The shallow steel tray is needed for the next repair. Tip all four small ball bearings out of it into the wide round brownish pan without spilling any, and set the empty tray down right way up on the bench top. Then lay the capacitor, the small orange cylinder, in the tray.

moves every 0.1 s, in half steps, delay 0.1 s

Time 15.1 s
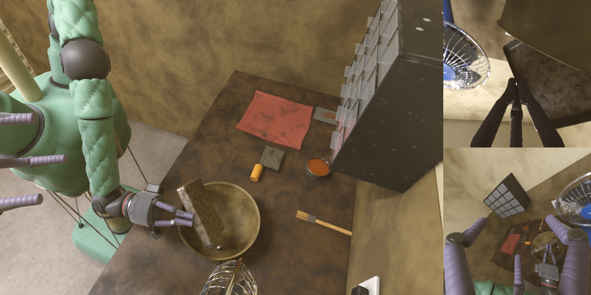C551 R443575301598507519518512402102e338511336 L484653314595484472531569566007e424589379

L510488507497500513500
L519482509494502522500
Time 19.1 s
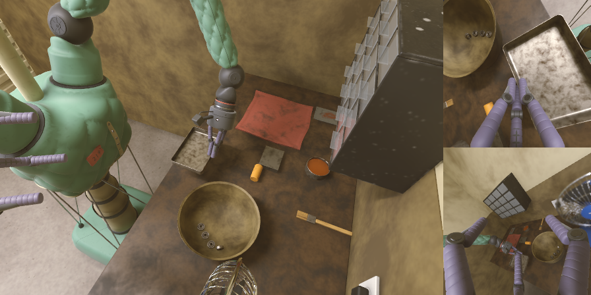C551 R443575302598507519518512402102e338511336 L496673377478583448408500538007e470553442

L498576507
L497556505
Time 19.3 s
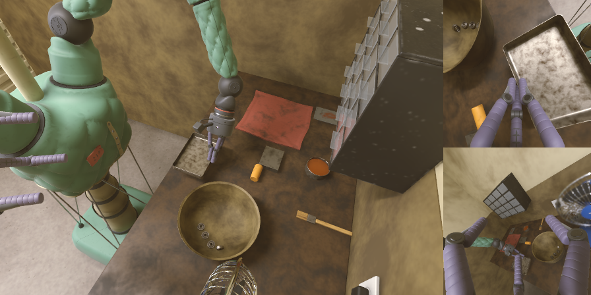C551 R443575302598507519518512402102e338511336 L495681378478583448407499538007e473558441

L499540502
L496528501
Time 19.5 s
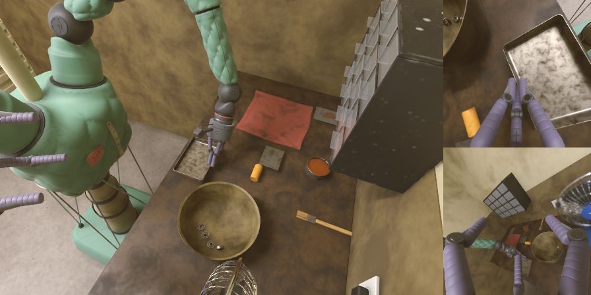C551 R443575302598507519518512402102e338511336 L496686378479583449407500538007e474562441

hold
hold
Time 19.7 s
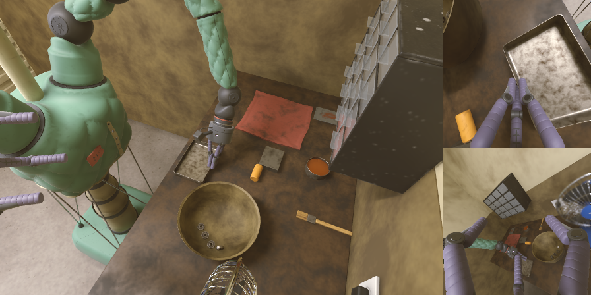C551 R443575302598507519518512402102e338511336 L495688378479583449407500538007e475563441

hold
L498500501500500500510
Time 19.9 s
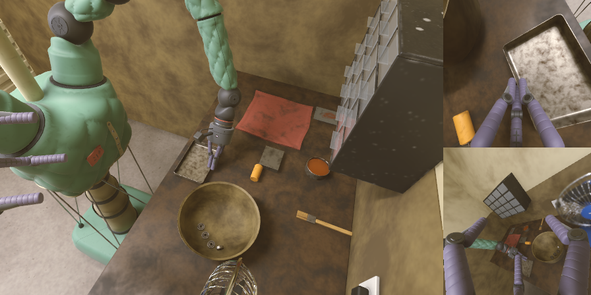C551 R443575302598507519518512402102e338511336 L495689378479583448407500538007e475563441

L498500501500500500507
hold
